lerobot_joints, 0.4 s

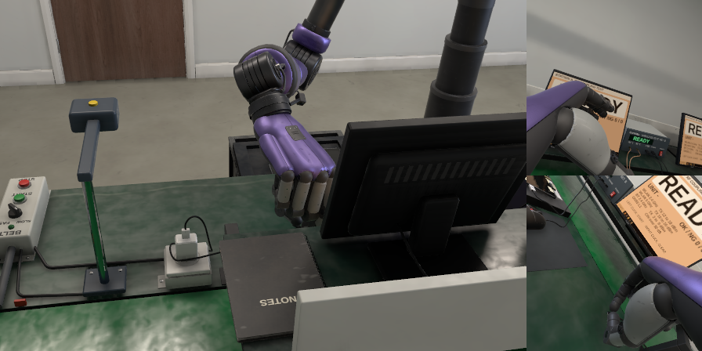R joints 2 22 30 103 -129 73 126, 667 -680 41, 27 -9 -96, 86 48 20, 0, tips 27 66 196, 32 95 200, 11 79 109, -17 76 98, -39 74 89. L joints -1 18 -18 132 23 -35 53, 659 75 313, 39 -84 -39, -88 -23 -41, 168, tips 26 18 216, 37 -182 218, 7 -183 219, -22 -184 213, -49 -181 180. Torso joints 525. Camera 1531 -939 780, -81 16 -56, 17 98 3
{"right_j1.pos": 1.8, "right_j2.pos": 22.0, "right_j3.pos": 30.4, "right_j4.pos": 103.2, "right_j5.pos": -128.7, "right_j6.pos": 73.4, "right_j7.pos": 126.0, "right_grip.pos": 0, "right_thumb_x.pos": 26.5, "right_thumb_y.pos": 66.0, "right_thumb_z.pos": 195.9, "right_index_x.pos": 31.7, "right_index_y.pos": 94.9, "right_index_z.pos": 199.8, "right_middle_x.pos": 11.5, "right_middle_y.pos": 78.8, "right_middle_z.pos": 109.3, "right_ring_x.pos": -17.4, "right_ring_y.pos": 75.6, "right_ring_z.pos": 97.6, "right_little_x.pos": -38.6, "right_little_y.pos": 73.7, "right_little_z.pos": 88.6, "left_j1.pos": -0.8, "left_j2.pos": 18.3, "left_j3.pos": -18.1, "left_j4.pos": 132.0, "left_j5.pos": 22.5, "left_j6.pos": -35.3, "left_j7.pos": 53.2, "left_grip.pos": 100, "left_thumb_x.pos": 26.2, "left_thumb_y.pos": 18.5, "left_thumb_z.pos": 216.2, "left_index_x.pos": 36.9, "left_index_y.pos": -182.3, "left_index_z.pos": 218.3, "left_middle_x.pos": 7.0, "left_middle_y.pos": -182.9, "left_middle_z.pos": 219.3, "left_ring_x.pos": -21.9, "left_ring_y.pos": -184.0, "left_ring_z.pos": 212.7, "left_little_x.pos": -49.1, "left_little_y.pos": -180.7, "left_little_z.pos": 180.0, "t1.pos": 525.1}

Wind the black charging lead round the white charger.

{"right_j1.pos": 1.3, "right_j2.pos": 21.3, "right_j3.pos": 29.9, "right_j4.pos": 104.5, "right_j5.pos": -129.1, "right_j6.pos": 73.5, "right_j7.pos": 126.6, "right_grip.pos": 0, "right_thumb_x.pos": 32.3, "right_thumb_y.pos": 92.0, "right_thumb_z.pos": 183.8, "right_index_x.pos": 37.4, "right_index_y.pos": 67.8, "right_index_z.pos": 182.1, "right_middle_x.pos": 11.5, "right_middle_y.pos": 78.5, "right_middle_z.pos": 109.6, "right_ring_x.pos": -17.7, "right_ring_y.pos": 76.1, "right_ring_z.pos": 97.2, "right_little_x.pos": -37.4, "right_little_y.pos": 72.8, "right_little_z.pos": 89.3, "left_j1.pos": -0.8, "left_j2.pos": 18.3, "left_j3.pos": -18.1, "left_j4.pos": 132.0, "left_j5.pos": 22.5, "left_j6.pos": -35.3, "left_j7.pos": 53.2, "left_grip.pos": 100, "left_thumb_x.pos": 26.2, "left_thumb_y.pos": 18.5, "left_thumb_z.pos": 216.2, "left_index_x.pos": 36.9, "left_index_y.pos": -182.3, "left_index_z.pos": 218.3, "left_middle_x.pos": 6.9, "left_middle_y.pos": -182.9, "left_middle_z.pos": 219.3, "left_ring_x.pos": -21.9, "left_ring_y.pos": -184.0, "left_ring_z.pos": 212.7, "left_little_x.pos": -49.1, "left_little_y.pos": -180.7, "left_little_z.pos": 180.0, "t1.pos": 525.1}
